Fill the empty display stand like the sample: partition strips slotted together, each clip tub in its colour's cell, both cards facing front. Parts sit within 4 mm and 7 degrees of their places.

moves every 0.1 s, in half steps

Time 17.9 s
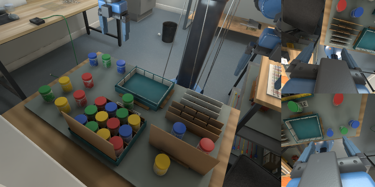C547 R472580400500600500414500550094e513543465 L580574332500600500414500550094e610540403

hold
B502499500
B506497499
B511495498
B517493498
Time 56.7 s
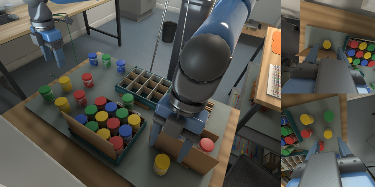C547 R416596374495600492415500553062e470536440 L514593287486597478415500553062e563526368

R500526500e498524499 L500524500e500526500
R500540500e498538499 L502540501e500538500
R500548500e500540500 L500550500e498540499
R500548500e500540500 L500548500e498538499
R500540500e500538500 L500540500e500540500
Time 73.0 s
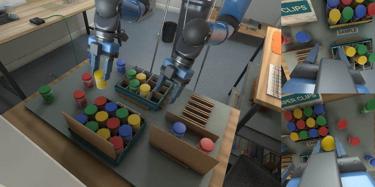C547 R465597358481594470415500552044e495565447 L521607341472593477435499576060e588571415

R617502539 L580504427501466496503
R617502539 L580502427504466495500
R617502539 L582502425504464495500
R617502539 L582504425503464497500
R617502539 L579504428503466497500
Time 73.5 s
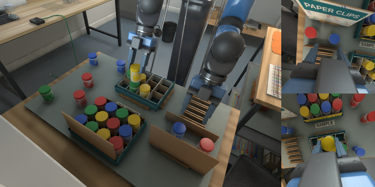C547 R496597369481594470415500552044e505569460 L544608321483595473414499550063e588570408

R617508539 L573502431503468497500
R616518538 L567504439503470497500
R609530537 L551510454503478497500
R597538532 L532514470501486498500
R565546523 L515510486
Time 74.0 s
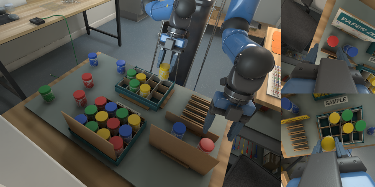C547 R525604379481594470415500552044e509571468 L558611308490596472405499531063e588568399

R532546512
R510528504
hold
hold
hold
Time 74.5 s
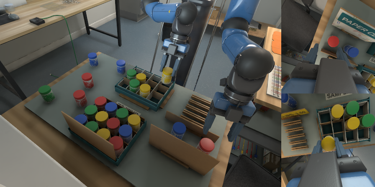C547 R527609379482594471415500552044e509571470 L558611308490596472405500531063e588568399

R503522500
R501544498
R500552500
R499548502500500500510
R499530502500500500507
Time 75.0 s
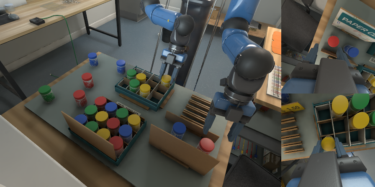C547 R527619379482594471415500552044e509571471 L558611308490596472405500532063e588568400

hold
hold
hold
hold
R501494498 L496500502
R500468500 L468498512497506500500
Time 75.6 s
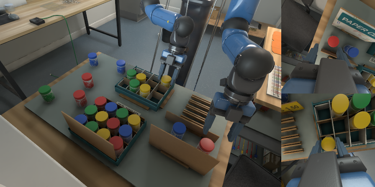C547 R527620379482594471415500552051e509571471 L558611308490596472405500531063e588568400

R495442503500500500504 L436498524496512502500
R470436516503506497500 L407498536493516502500
R440444529505510497507 L387498544492520503500
R413468541505514497500 L380498549492522506500
R397490548507518495503 L378498548492524506500
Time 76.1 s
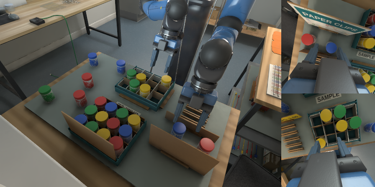C547 R515606385482595474419500558058e506571475 L532610318483593468411500546063e584568404

R390500552507518495500 L378498548493524505500
R392502554507518495500 L380498549493522505500
R393502552507518495500 L381498547492522506500
R391502551507518495500 L381498547493522508500
R391502551507518495500 L378498548493522508500
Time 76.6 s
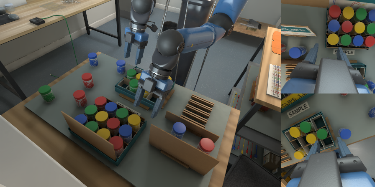C547 R485607399485597483429501571060e505572485 L499610331472590466423500564063e574567404

R391504551507518495503 L378498548493522508500
R391504551507518495500 L378498548493524508500
R391504551507518495500 L378498548493524508500
R391502551507518495500 L380496549495522509500
R391504551505518494500 L380496549495522509500
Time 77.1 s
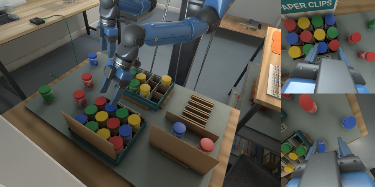C547 R456607413488599491442501582063e505572482 L465610344459586468439500579063e558561403

R394506548505518494500 L383498546496522507500
R405510544505516494500 L389498544496520507500
R435524531504512498500 L414504534496516507500
R467534516503506500500 L446510522499512504500
R489522504 L476508509500506503500
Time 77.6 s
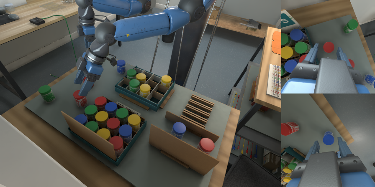C547 R435613422493600496453500588063e499571476 L439611355450582473453500588063e542550401

R498506499
L503498500
hold
L500504500
R499500502 L500520500
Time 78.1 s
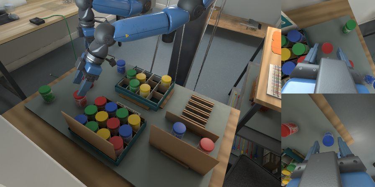C547 R435613422492600496453500588063e499571476 L439612355449582473453500588063e541549401

L501534498
L503538500
L503534500500500500477
L502520501
hold
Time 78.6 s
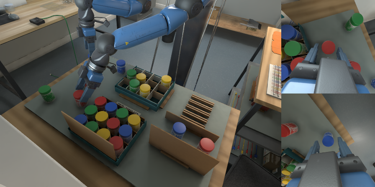C547 R435613422492600496453500588063e499571476 L439620355449582473453500588057e539547400

hold
hold
hold
L503494500500500500496
L511470502
L524444506500502500500
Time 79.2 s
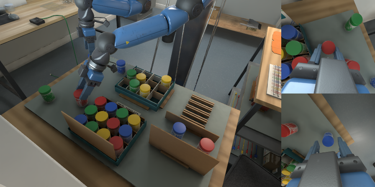C547 R435613422492600496453500588063e499571476 L440618355449582473453500588044e541549401

L549440514500506500500
L572448521500508500500
L588456524500508500500
L602462529500510500500
L614468534500512500500
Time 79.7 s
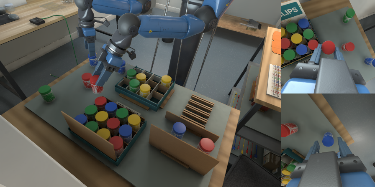C547 R435613422492600496453500588063e499571476 L460604361447582477460500592044e563564408

L620474533500512500500
L621480535500512500500
L624488534500512500500
L624496534498512499500
L620502533500512497500
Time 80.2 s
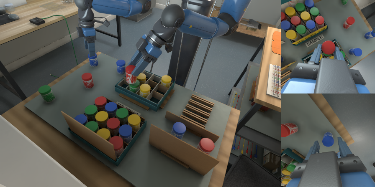C547 R435613422492600496453500588063e499571476 L490599370445581482469500595044e592571421

L604508530501512498500
L574520522500508500500
L545524513500504500500
L519514506
L504506501
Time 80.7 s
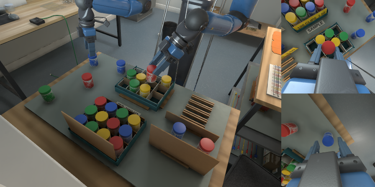C547 R435613422492600496453500588063e499571476 L511602376444582487477500597044e606571432

hold
hold
R501510498 L500522500
R501522498 L502544501
R501528498 L502550501500502500500
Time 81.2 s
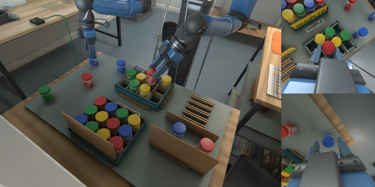C547 R435616422492600496453500588063e499571476 L511608376444582487477500597044e606571432

R501528498 L502550501
R500526500 L500548500
R500522500500500500478 L500544500500500500510
R500512500 L502526501500500500508
L503508500
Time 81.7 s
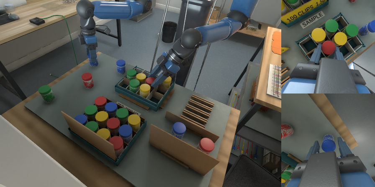C547 R435622422492600496453500588063e500571477 L511619376444582487478500597044e607571433

hold
hold
hold
R501496498 L500492500
R511472491500502500500 L500464500500498500500
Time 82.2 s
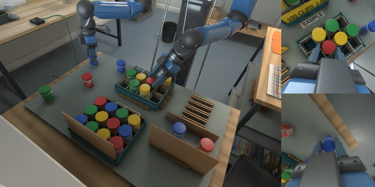C547 R435622422492600496453500588044e500571477 L511619376444582487477500597052e607571433

R524450476500504500496 L504438490500496497506
R551450449500508500500 L516444445504482490500
R574462424500512500500 L530466399507464483511
R587468414500514500500 L537488376510454477500
R589470411498516499500 L541502368511452475500
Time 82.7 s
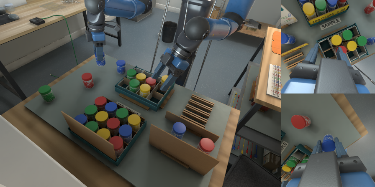C547 R448611409491600497459499591044e499571473 L516608361455587481460499591063e597572425

R589470411498516499500 L543506370514452475500
R588470412500514497500 L543506373517452478500
R587472414500514497500 L540504376517452480500
R581476420498514499500 L539506383517454483500
R563492438498510499500 L530516412515466486500
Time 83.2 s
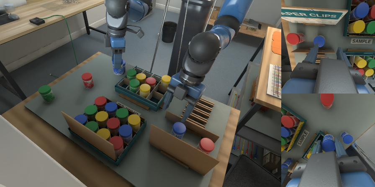C547 R474603384491600498474500597044e499569459 L528610323485597482421499561063e580567400

R541508459498506499500 L518522446508478491500
R520510480500504500500 L510516477
L503504497500498500500
L500498503500500500500
hold
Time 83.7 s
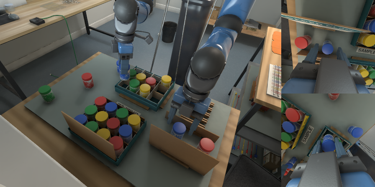C547 R480604378491600498477500597044e500568455 L531613316490598485415500553063e577564393

hold
R501500498
R501500498
L497500500
R500498500
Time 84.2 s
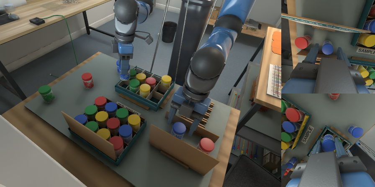C547 R480604378491600498477500597044e500568455 L531613316491598485415500553063e577564393

hold
hold
R500522500 L502512501
R500544500498500499500 L503524503
R500552500 L503528503
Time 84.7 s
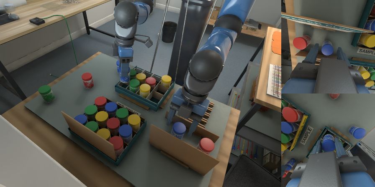C547 R480609378492600498477500597044e500568456 L531616316491598485415500553063e578564393

R499550502 L500526500
R499550502 L500524500
R500546500500500500510 L500520500500500500478
R500526500500500500508 L500512500
hold
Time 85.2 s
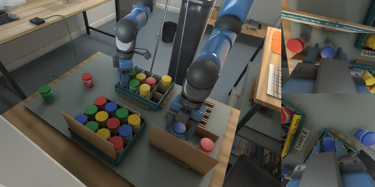C547 R480621378492600498477500597044e500568457 L531622316491598485415500553063e578564393

R500502500
hold
hold
R500492500 L499496502
R493466499499498502500 L499476504500498500497
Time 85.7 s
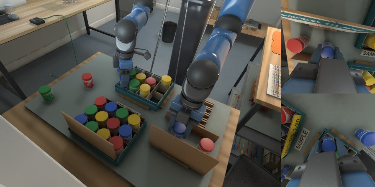C547 R480621378492600498477500597052e500568457 L531622316491598485415500553043e578564394

R477444496499494502505 L499454510500496500497
R437454487499482504500 L496434526500488500497
R394478479499468507509 L490428547500478500497
R372492476498464509500 L486444570499468502497
R369496473496464507500 L483466589499460502497
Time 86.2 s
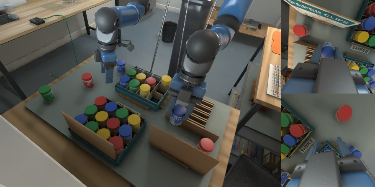C547 R463612374489599495461500592061e494566451 L529607324492598484409500542043e579566400

R371498472496462507500 L482480599499456502497
R372496473495462509500 L482486599500456503497
R372496473493462508500 L484488600500456503497
R373496471493462508500 L484490597500456503497
R373496471493464508500 L485492593503458503497
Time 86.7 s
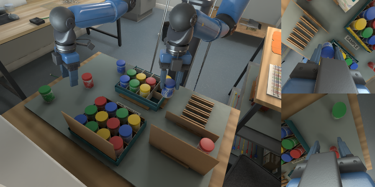C547 R424611365486598485428500570061e477557440 L524602353498598480400497498043e583570413

R382498474495466506500 L486496583504462501497
R408504478495474503500 L490510557504474498497
R439510484495482503500 L495522533505486494497
R473508492 L501516514504494495497
R494502498 L502504504501498498497
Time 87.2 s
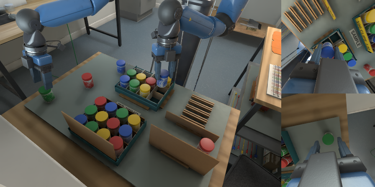C547 R402613360487597478415500553061e462545433 L521604367504598483403500477043e584571417

L502500501500500500497
L500500500500500500497
R500500500 L500500500500500500497
L500500500500500500497
R500506500 L500512500502500501497
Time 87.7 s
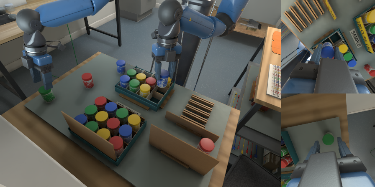C547 R402613360486597478415500553061e462545433 L522604367504598483403500477043e584571417

R503516503500498500500 L499532502502502501497
R503524503 L502546501500502500497
R502528501 L502550501500500500497
R500528500 L500550500500500500497
R502526501 L500548500
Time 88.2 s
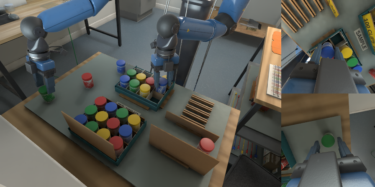C547 R403619361487597478415500552061e462544432 L521616367504599484403500477043e586571418

R500516500500500500480 L500536500499500502508
R500506500 L500516500
hold
hold
hold
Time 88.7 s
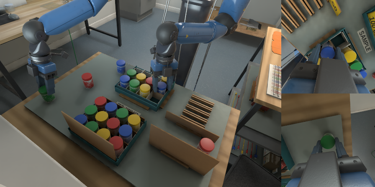C547 R403622361487597478415500552044e461543432 L522621367504599483403500477051e587571419

hold
R507484501 L500484500
R517458505500496500496 L500458500
R543446511500490500500 L506446487500502500504
R578454518500486500500 L519450461501508498500
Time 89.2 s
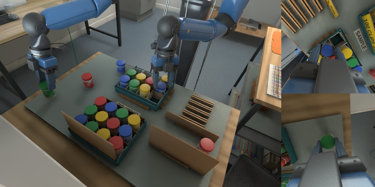C547 R407614362487597477413500549044e466549436 L522614366503599483402499478051e586571418

R602462523500482500500 L530462439503514500508
R614464525500478500500 L537482418504520501500
R618464526500476500500 L543498405503522500503
R619468528501476498500 L546502399503524500500
R619472528501476498500 L543502399503524500500
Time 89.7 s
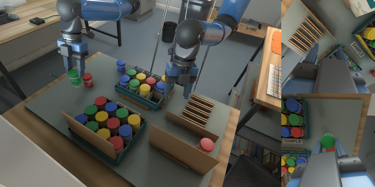C547 R437604369491596475405499531044e485564450 L532609343500599486400499496062e583570410

R622482528501474498500 L545502401503522500500
R625488527501474498500 L545502401503524500500
R627492529501476498500 L546500399503524500500
R627492529498476499500 L545500401503522497500
R627496529498474499500 L542502407503522497500
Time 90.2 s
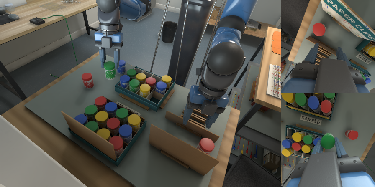C547 R471600377497596474400499509044e498570464 L545610315498600490402500518062e581564392

R625500530501474498500 L537506418501520498500
R625500530501474498500 L526516443500514500500
R624500529500474497500 L514520469500508500500
R621502529500476497500 L505512488
R609508527501478498500
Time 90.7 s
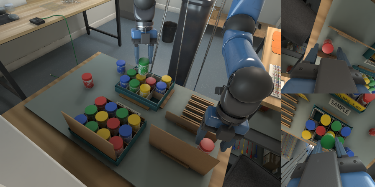C547 R504600385503597474401499485044e505571475 L551614302497600492404499530062e580559381

R579518519500484500500
R547524510498490499500
R523518504
hold
R500500500501500498500
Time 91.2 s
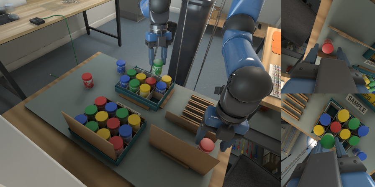C547 R516604388506596474403500477044e505572479 L551614302497600492404500529062e580559381

hold
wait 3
R500498500
L500498503
hold
hold
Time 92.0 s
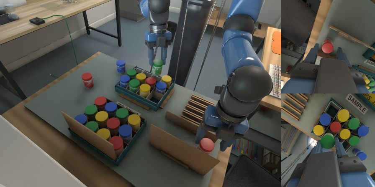C547 R516604388506597475403500477044e505572479 L551613302497600492404500529062e581560382

R502520501
R501544498
R500552500499500502500
R499550502
R500550503
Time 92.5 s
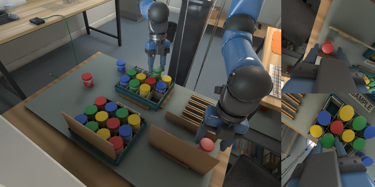C547 R516613388506597475403500477044e505572481 L551613302497600492404500529062e581560382

R500544500500500500510
R500526500500500500508
hold
hold
R500494500
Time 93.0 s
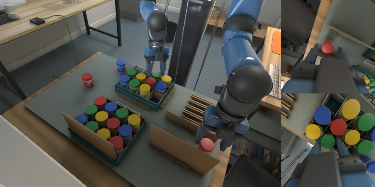C547 R516621388506597475403500477054e505572482 L551613302497600492404500529062e581560382

R500464500
R490438505501504498507
R453444526506516500500
R414466547511530502511
R391486561514540502500
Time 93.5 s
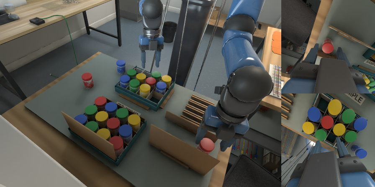C547 R506609393503598478401500488058e505572484 L551613302497600492404500529062e581560382

R382500564514544502500
R385504564514544499500
R393506561514540499500
R419516546510530501500
R448524529507520501500
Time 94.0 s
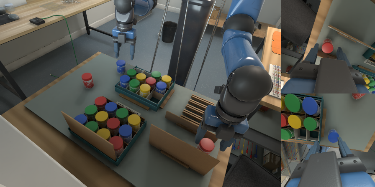C547 R478611409498599489403501525063e507571488 L551613302497600492404500529062e581560382

R474518514504510501500
hold
hold
hold
R500518500
